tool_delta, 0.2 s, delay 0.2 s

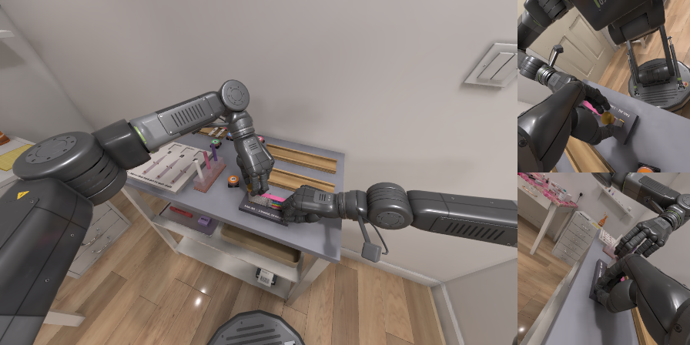R 86 415 243, -40 91 15, -85 -42 32, 0, tips 14 40 122, 24 48 124, 6 49 125, -10 42 56, -22 42 51. L -14 361 308, 0 100 0, -58 0 82, 26, tips 14 -26 124, 24 -67 126, 6 -68 125, -10 -41 61, -21 -40 55. Base. Head -8 38. Camera 448, 1 71 71, 100 -2 0

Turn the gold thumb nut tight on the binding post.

R501500502500500500500t501501500i500499500m500498498r499501499l500500500 L501501500500500396501t500500500i499500500m500500500r499500503l500501503 B500500500
